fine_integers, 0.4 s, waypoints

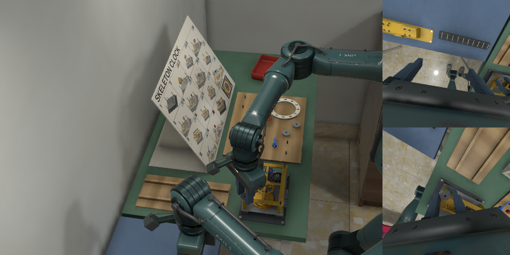R 453 36 75, 0 0 -100, 68 -74 0, 29. L 515 307 173, 0 0 -100, 0 -100 0, 110. Base. Camera 323 913 1139, 21 -70 -68, -97 -22 -7
45349,3559,7459,29241,11418,-10,2918,51530,30651,17258,-31415,-11,-19,11000,0,0,0

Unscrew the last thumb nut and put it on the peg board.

45335,3695,7494,31191,-3481,-10,2918,51530,30675,17252,-31418,-11,-19,11000,-23,4,2
